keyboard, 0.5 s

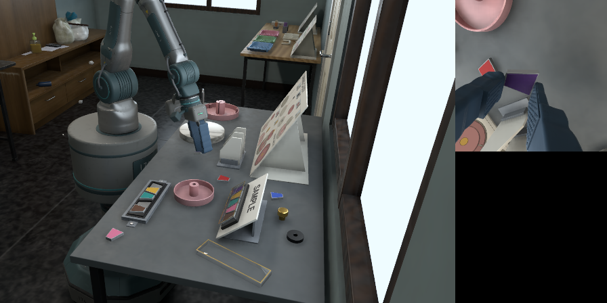R -58 573 1159, 25 96 -15, -49 26 83, 34. Base. Camera 648, 2 45 89, 100 -5 0

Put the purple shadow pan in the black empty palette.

> a48 r16 s55 k6 q18 j5 x8
